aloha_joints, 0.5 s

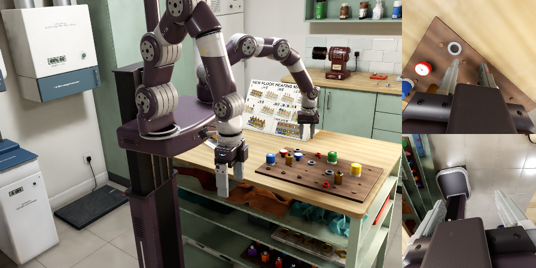R joints 13 15 18 128 0 18 -13, 330 -248 269, 0 0 -100, 0 -100 0, 94. L joints 51 56 32 59 -9 31 67, 353 571 100, -3 8 -100, 94 35 0, 38. Torso joints 908. Base. Camera 693 -1024 759, -46 81 -37, 88 48 -6
[0.882, 0.983, 0.551, 1.026, -0.152, 0.541, 1.178, 0.41, 0.220, 0.266, 0.316, 2.240, 0.000, 0.319, -0.221, 1.00, 0.908, 0.000, 0.000, 0.000]

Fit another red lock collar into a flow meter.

[0.767, 1.201, 0.437, 0.831, -0.117, 0.640, 1.248, 0.41, 0.221, 0.263, 0.317, 2.244, 0.001, 0.318, -0.223, 1.00, 0.908, 0.000, 0.000, 0.000]
